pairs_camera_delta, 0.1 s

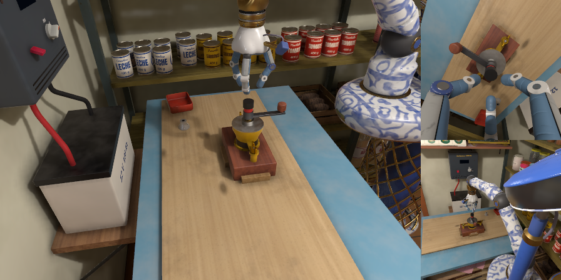R 100 -144 744, 5 79 60, -98 16 -14, 39, tips 0 -27 147, 24 14 146, -24 14 146. Base. Camera 593, -5 -80 -60

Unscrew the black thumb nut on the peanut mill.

position x=+0 y=+3 z=+2 rotation rx=+1.1 ry=+20.9 rz=+16.3 grip=+1 thumb thumb_x=+0 thumb_y=+0 thumb_z=+0 index index_x=+1 index_y=+0 index_z=+0 middle middle_x=-1 middle_y=+0 middle_z=+0 | base forward=+0 left=+0 turn_left=+0.0
